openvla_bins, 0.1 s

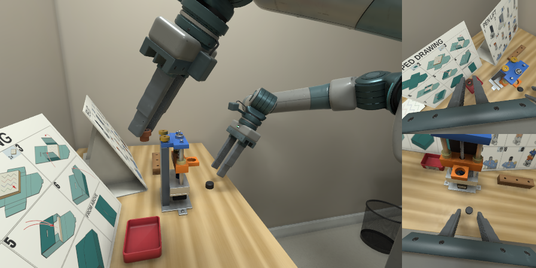R 58 115 655, -53 84 12, -24 -28 93, 49. L -100 -15 343, -55 73 41, 35 -24 91, 22. Base. Camera 358, 4 -96 -28

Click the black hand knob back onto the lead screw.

124 135 129 128 128 128 92 128 128 128 128 128 128 0 128 128 128
